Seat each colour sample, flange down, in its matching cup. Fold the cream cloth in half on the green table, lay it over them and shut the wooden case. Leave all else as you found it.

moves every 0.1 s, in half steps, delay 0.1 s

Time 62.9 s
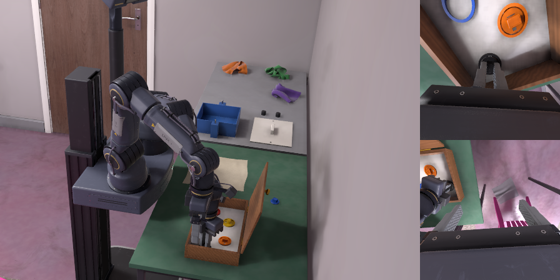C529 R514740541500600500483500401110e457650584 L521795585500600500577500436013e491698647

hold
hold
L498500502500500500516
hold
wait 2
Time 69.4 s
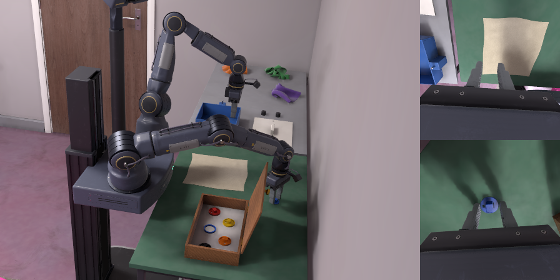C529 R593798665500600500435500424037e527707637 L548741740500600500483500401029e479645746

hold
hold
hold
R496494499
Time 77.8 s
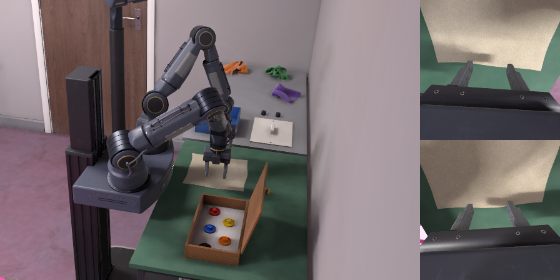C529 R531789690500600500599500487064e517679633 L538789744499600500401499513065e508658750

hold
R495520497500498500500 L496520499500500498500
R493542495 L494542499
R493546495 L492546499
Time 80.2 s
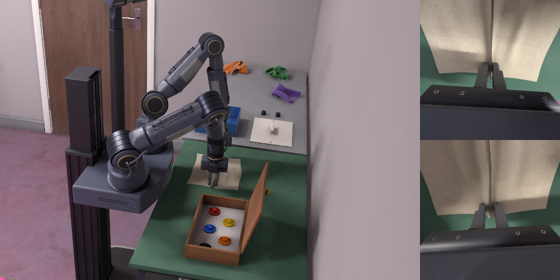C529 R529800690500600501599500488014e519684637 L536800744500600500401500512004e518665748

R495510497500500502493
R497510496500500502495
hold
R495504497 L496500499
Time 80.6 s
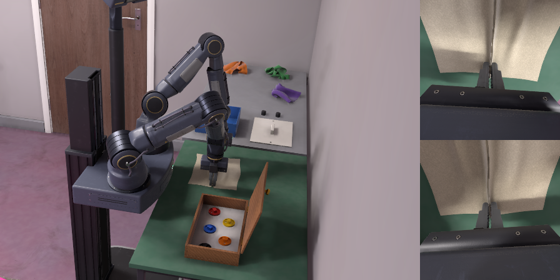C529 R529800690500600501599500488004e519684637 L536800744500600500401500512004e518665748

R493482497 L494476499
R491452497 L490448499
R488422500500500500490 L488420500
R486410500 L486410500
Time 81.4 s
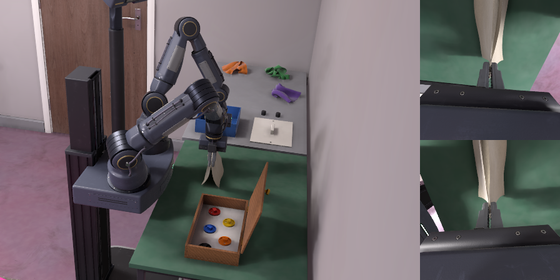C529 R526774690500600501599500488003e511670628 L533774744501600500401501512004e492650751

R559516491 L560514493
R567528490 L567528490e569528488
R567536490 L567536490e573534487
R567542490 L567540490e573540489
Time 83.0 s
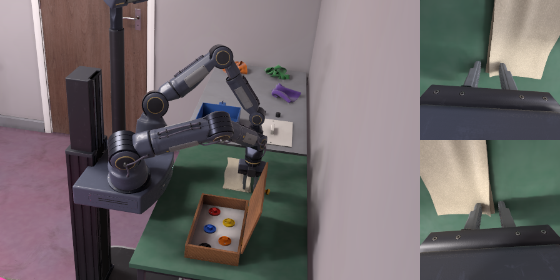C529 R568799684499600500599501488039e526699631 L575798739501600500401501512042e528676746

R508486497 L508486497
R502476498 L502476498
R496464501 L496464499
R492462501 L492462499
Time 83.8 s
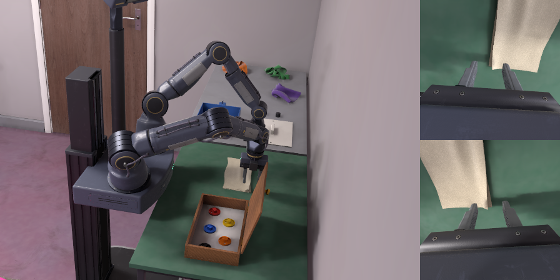C529 R569791684500600501599500488048e525695630 L576790739501600500401501512048e525672746

R492518501501500504495 L490516501501500506495
R488536504501500508500e512538502 L484534500501500510500
R488538502501498508500 L486538500499500508500
R490528499501498506500 L488528500501500506500
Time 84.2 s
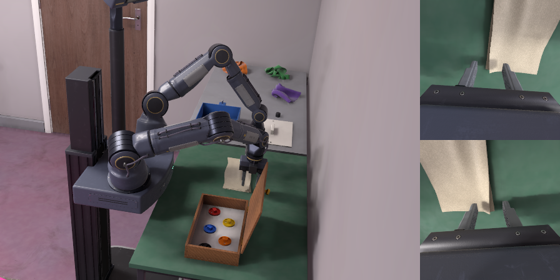C529 R568795685497600501599503488048e526699630 L574794739497600501401497512048e527674745

R492520501 L492520499
R496516501500500502490 L496516499500500502490
R494508499 L494508501
R484508500500500500488 L488502500500500500489
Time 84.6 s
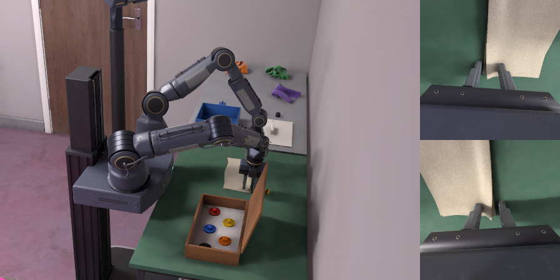C529 R567800685494600501599506489033e527703631 L573800739493600501401493512032e530678745

R480508501 L484502500
R482508501500500500490 L486502500500500500490
R482508501500500502500 L484502500
R482508499500500502492 L486504500500498498494
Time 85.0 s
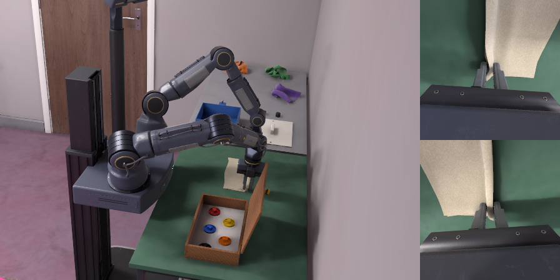C529 R565800685495600501599505489015e527702631 L571800740493600501401493513012e529677746

R478508499500500502493 L484502500500498500494
R477510497 L486504500
R485510496498500502495 L488504502
hold
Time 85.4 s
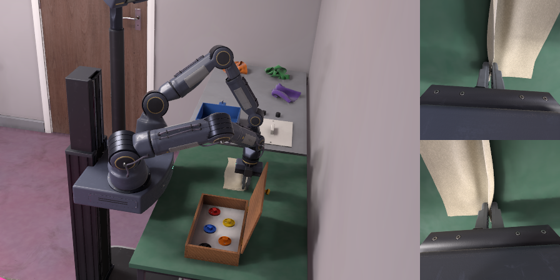C529 R563800686495600502599505488005e527700630 L569800740494600500401494512005e528676746

hold
hold
hold
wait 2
R477482497 L478476503
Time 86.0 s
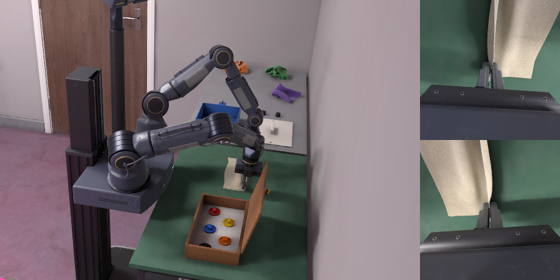C529 R563800686495600502599505488003e526700630 L569800740494600500401494512005e528676746

R464452499 L466448505
R460422500 L460420506
R457408498 L458406502
R464402491500500498500 L465400495500500498500
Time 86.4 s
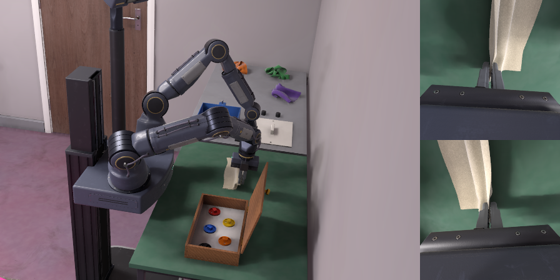C529 R558793686494600501599506488003e524692629 L565793740494600500401494512004e521668747

R475400483499500496500e469440470 L478400487499502496500
R490400475499502494500 L493398477501502494500
R501404464497504492500 L503402467501502492500
R507408448497502490500 L511406452499502490500
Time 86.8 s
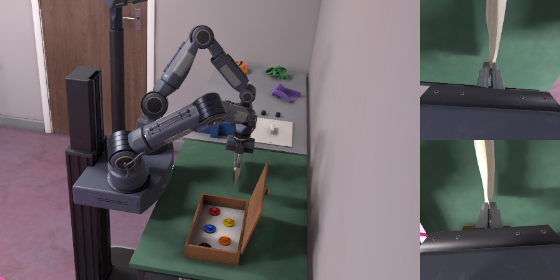C529 R552772685496600502599504488003e516678622 L559772739496600500401496513004e505656747

R504422435497502490500 L509418438499502490500
R502444419499502492500 L504440420501502492500
R496464406499502494500 L500460407501502494500
R493482396497502496500 L495480398499502496500
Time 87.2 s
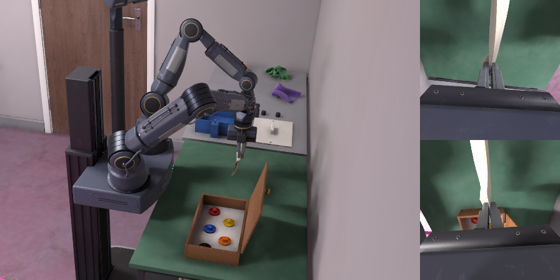C529 R553753671504600501599496486003e507667612 L561753725504600499401504514004e497650745

R491494396497500496500 L491492396499500496500
R489500397497500496500e458486435 L491498398499500496500e518498457
R489500397 L491498396499500496500
R488498393499502496500 L488498395499500496500
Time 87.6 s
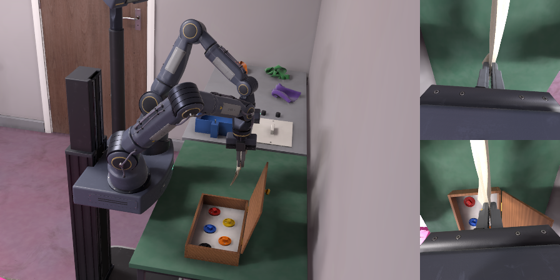C529 R552751649507600500599493486003e497662597 L560750703507600499401507515004e499649738

R489498397 L489498397499502496500
R488498395497502496500 L490498394499502496500
R491500396 L491498398
R490500394497500496500 L491498396499500496500
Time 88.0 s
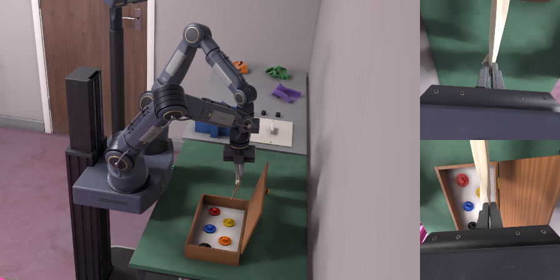C529 R550751626510600500598490485003e485659587 L558750680509600498402509516004e504650727

R488500395 L491498396
R489498397497502496500 L489500397499500496500
R489498400497502496500 L489500399499500496500
R489502400497500496500 L492502402499502494500
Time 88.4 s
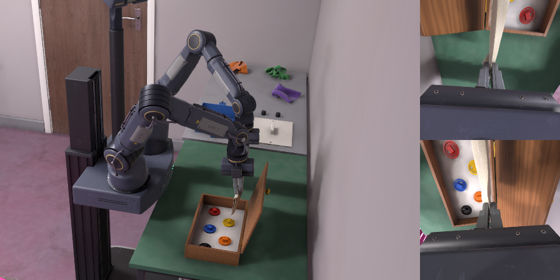C529 R548751603512599499598488484003e475657580 L556750657511599498402511516004e508653713

R492508404499500496500 L492508406
R497528428 L495528428
R501548451498502498500 L501550453500500498500
R505564477e529530476 L507566479
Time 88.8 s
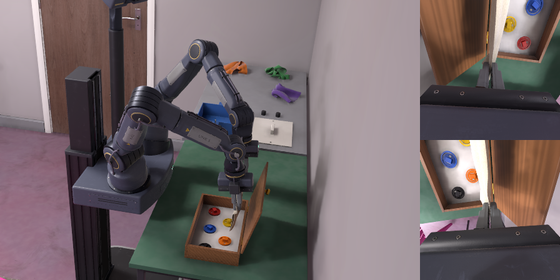C529 R546754584514599499598486484003e470658576 L555753638514599497402514517004e510658699

R505568495 L505570495
R496568503 L497568505
R482560505 L483562507
R465552507501500504500 L465554509501500504500
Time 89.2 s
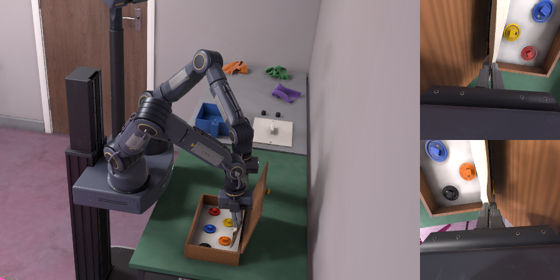C529 R547767581514599499598486484003e476664571 L556766634514599497402514517004e515664692

R453546509501500508500 L453546511501500510500
R445546510502500512500 L445546514504500512500
R441544511500500516500 L440548515504500514500
R441544511500500516500 L437546513502500516500
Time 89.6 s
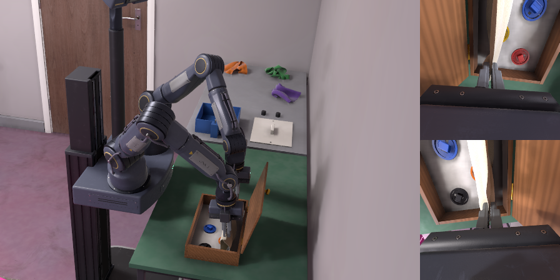C529 R539779582510599500598490484003e478667570 L549778636510600498402510517004e516667689

R439544511502500516500 L437546513503500518500
R445540510502500514500 L445540512502500516500
R455532509500500512500 L455534511502500512500
R473518506499500508500 L471520510501500508500
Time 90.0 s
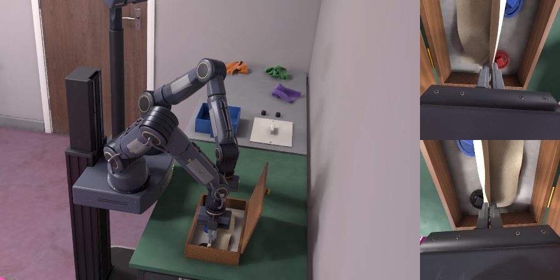C529 R526790584497600502599503484003e480670568 L535789638497600500402497517004e518671687

hold
hold
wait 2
R498500502500500500525 L499502504502500500524
hold
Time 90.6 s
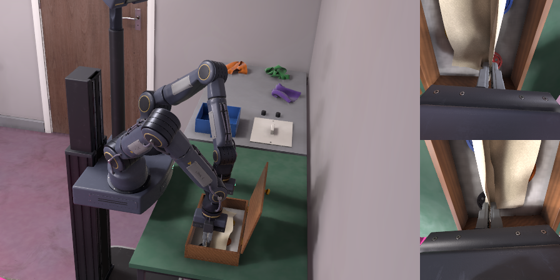C529 R522792585494600502598506484003e482671568 L531791639494600500402494517005e519672686

hold
hold
hold
hold
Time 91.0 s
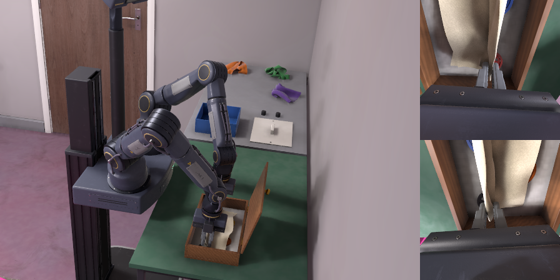C529 R522792585494600502598506484020e482671568 L531791639494600501402494517014e519672686

R498494502 L498494502
R495480505500508500500 L496470503
R491462507498520500500 L495440505500500500540
R489444510498528500500 L495416519500500500540
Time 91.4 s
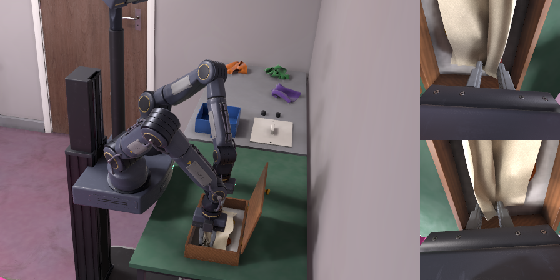C529 R522791585494600502598506481028e480670568 L531789639494600501402493517029e519671687

R490432512498534498500 L497408537500500500528
R496426513498538498500 L500422567
R502424514498538500518 L504446592
R516424514498536500500 L508460608
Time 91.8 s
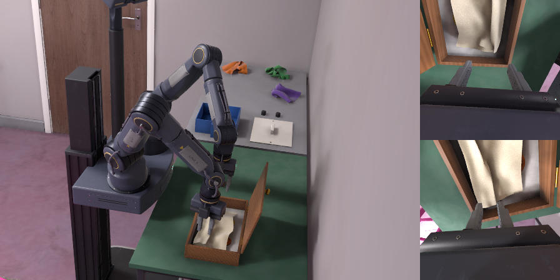C529 R520777587495600501591505458028e472660574 L531772647494600501402494517069e513660700

R526428514498536500500 L508466608
R537434515498536500500 L506468608
R544440514498536502500 L506470608
R561440513496538503500 L506470610
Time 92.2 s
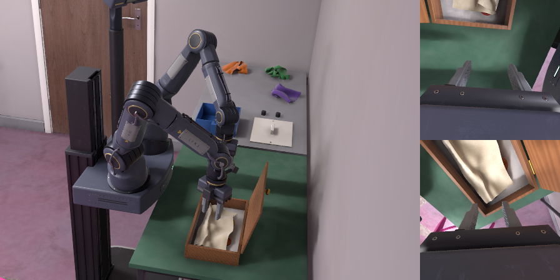C529 R526762590495600501576504435046e467655580 L533764670494600501402494517070e507652719

R575440515496538501500e539512502 L506470606
R583438516498538500500e547516503 L506472592
R583436516498536500500 L502480568
R583434516498536500500 L500488540
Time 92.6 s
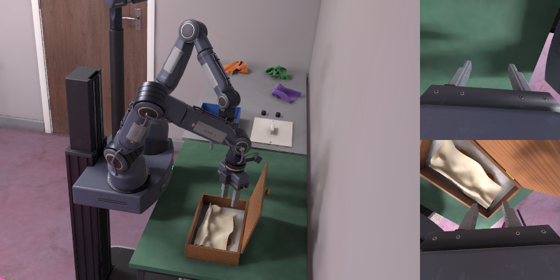C529 R541749592494600501554504416046e474656581 L535757692494600501402494517070e498648735

R581438514498536500500
R579442515498536500500
R573448515496538501500
R561464515496538503500
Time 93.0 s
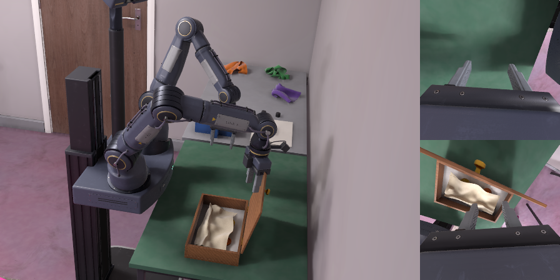C529 R560735596494600501529503404046e487660586 L535756697494600501402494517070e495647738

R547482519498536500500
R538508525498536500500
R528526528498534500500
R520534525498530502500
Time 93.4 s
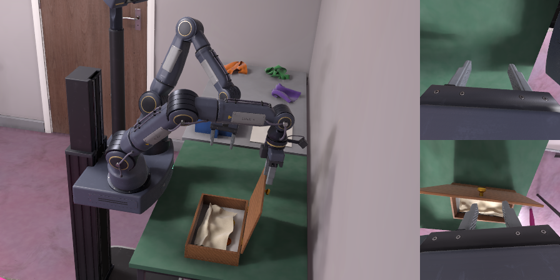C529 R571731600493600501501501400046e498665591 L535756697494600501402494517070e495647738

R509528521498524500500
R502518512
R499506504500504500500
hold
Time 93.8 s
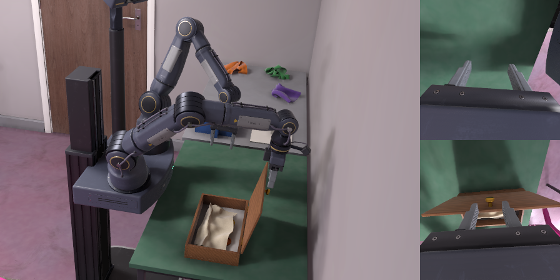C529 R574737604492600501484500401046e502667594 L535756697494600501402494517070e495647738

hold
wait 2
L498500502
R496498503
hold
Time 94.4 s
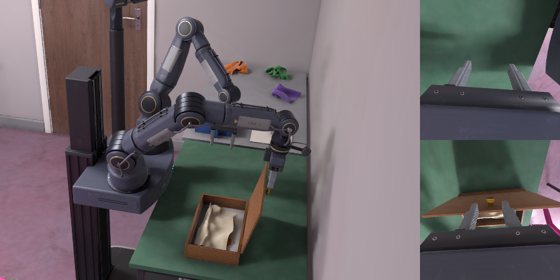C529 R574737604492600501483500401046e502668594 L535756697494600501402494517070e495647738

hold
hold
L502508473500500498460
L504516443499500496460
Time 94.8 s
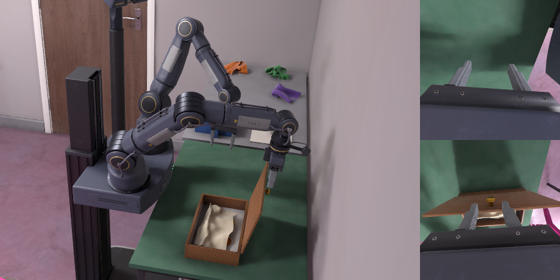C529 R574737604492600501483500401046e502668594 L535756697494600501402494517070e495647738

L506524418499500496460
L506528406497498494500
L507530398497498492460e541518419
L507528398499500492461
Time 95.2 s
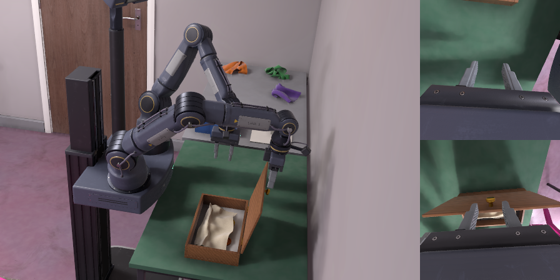C529 R574737604492600501483500401046e502668594 L537762678497600500401497516039e504650727

L507530398499500494500
L507530398497500494500
L507530400497500492500
L507530396497500492500
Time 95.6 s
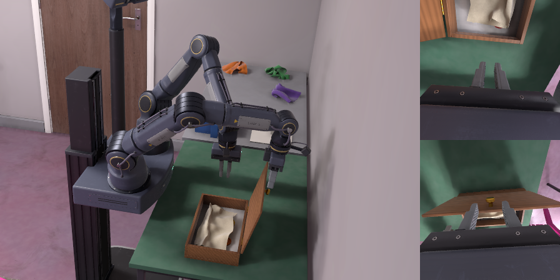C529 R574737604492600501483500401046e502668594 L538769656502600500401502516009e510655709

R498498500 L509530398499500494500
L510528402499500494500
L507530398497500492500
L507530398497500492500
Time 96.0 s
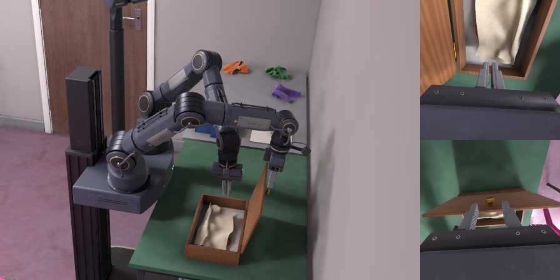C529 R574737604492600501483500401046e502668594 L540776633506600499402506516005e513664690

L509530400497500492500
L508532406497500494500
L504546433499500494500
L502560461
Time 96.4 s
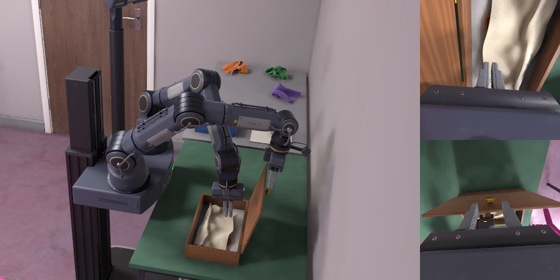C529 R574737604492600502483500401046e502668594 L542782614510599498402510516005e513676673

L502558484
L502548498
L501534504
L499522504
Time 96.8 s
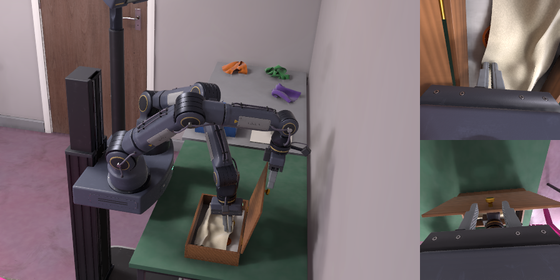C529 R574737604492600502483500401046e502668594 L542794608512599499402512516005e513686666

L498510502
L498504502498500500497
L504504501
L508504501
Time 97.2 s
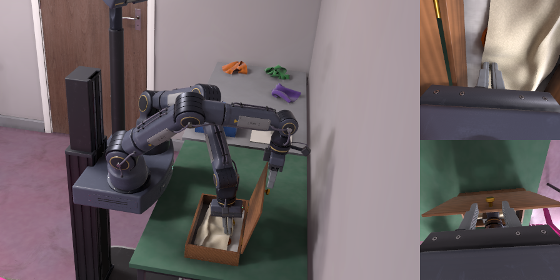C529 R574737604492600502483500401046e502668594 L543797608512599498402512516005e514687666

L512504500500500498508
L512504500
L508504501
hold
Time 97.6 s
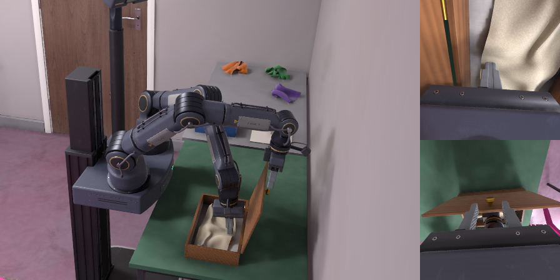C529 R574737604492600502483500401046e502668594 L545797608512599497402512516000e515689666

hold
L497504505
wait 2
L497482505
L495456505
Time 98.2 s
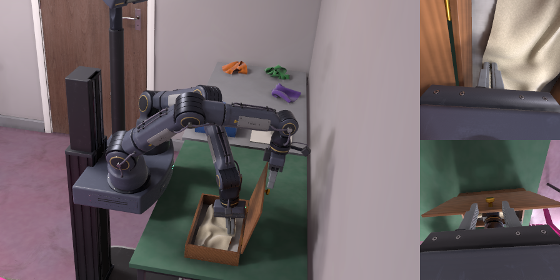C529 R574737604492600502483500401046e502668594 L545797608512599497402513516003e515689666

L489426506
L484410516500500500540
L485416547500500502540
L485438579501500504540
